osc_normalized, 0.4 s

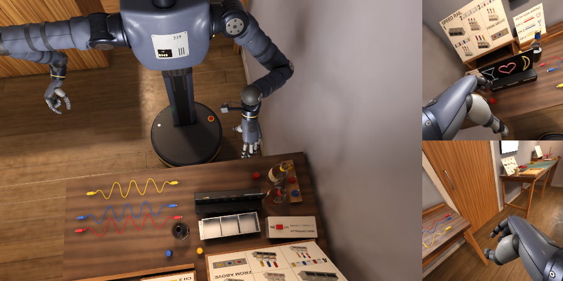R 126 -534 167, 64 30 -70, 42 -91 0, 15, tips 15 25 124, 15 68 125, 6 43 74, -10 40 66, -22 39 60. L 442 216 296, -4 -20 -98, -98 -16 8, 96, tips 15 12 123, 21 -106 124, 4 -106 125, -13 -107 122, -28 -104 102. Base. Camera 805 26 1350, -34 7 -94, 15 99 2

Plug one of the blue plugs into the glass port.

[0.000, 0.000, 0.000, 0.000, 0.000, 0.000, 0.68, 0.000, 0.000, 0.000, 0.000, 0.000, 0.000, 0.000, 0.000, 0.000, 0.000, 0.000, 0.000, 0.000, 0.000, 0.000, 0.000, 0.000, 0.000, 0.000, 0.000, 0.000, -1.00, 0.000, 0.000, 0.000, 0.000, 0.000, 0.000, 0.000, 0.000, 0.000, 0.000, 0.000, 0.000, 0.000, 0.000, 0.000, 0.314, 0.000, 0.001]
